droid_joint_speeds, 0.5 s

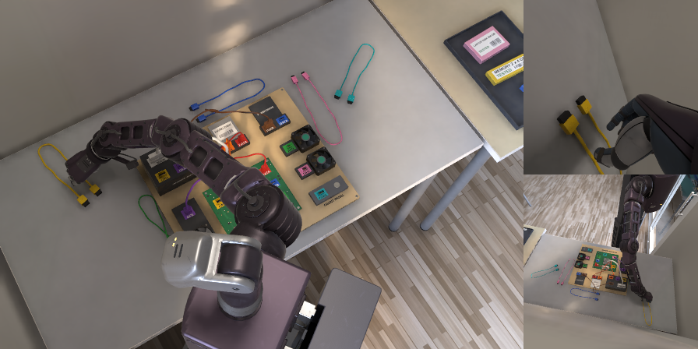R joints 59 30 -105 34 -16 29 52, 604 -236 56, 40 -13 -91, 32 95 1, 17, tips 12 19 105, 13 60 106, 6 37 63, -8 34 56, -18 33 50. Torso joints 828. Base. Camera -37 196 1583, 13 -38 -92, -91 -41 3

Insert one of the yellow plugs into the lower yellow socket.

[-0.01, -0.02, 0.01, -0.04, 0.00, 0.02, -0.02, 0.79, 0.000, 0.000, 0.000, 0.000, 0.000, 0.000, 0.000, 0.000, 0.000, 0.000, 0.000, 0.000, 0.000, 0.000, 0.000, 0.000, 0.000, 0.000, 0.000]
